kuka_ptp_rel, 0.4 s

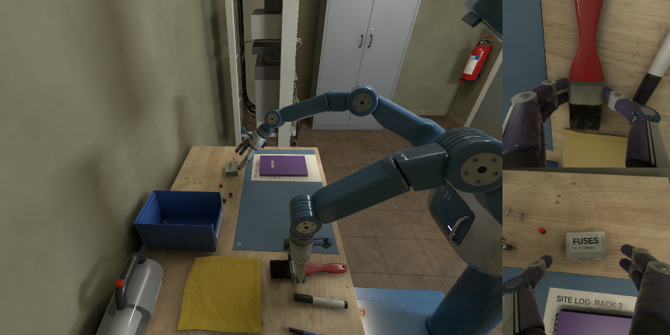R joints 123 19 55 13 -30 53, 809 -375 64, 63 8 -77, 14 -99 1, 101, tips 0 -60 146, 12 58 147, -12 59 147. L joints 139 -14 84 -162 52 92, 597 114 16, 1 -7 -100, -7 100 -7, 46, tips 0 31 145, 12 -32 146, -12 -31 146. Torso joints 648. Camera 672 555 683, 8 -81 -58, -100 -7 -3

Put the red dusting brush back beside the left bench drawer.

R: PTP_REL {A1 0.02, A2 -0.03, A3 0.03, A4 -0.04, A5 0.02, A6 0.05}
R: GRIP(101.3)
L: PTP_REL {A1 -0.01, A2 -0.01, A3 0.08, A4 0.05, A5 -0.09, A6 -0.04}
L: GRIP(68.4)
L: SET_thumb({thumb_x 0.0, thumb_y 20.8, thumb_z 2.3})
L: SET_index({index_x 0.0, index_y -19.2, index_z 1.4})
L: SET_middle({middle_x 0.0, middle_y -19.1, middle_z 1.3})
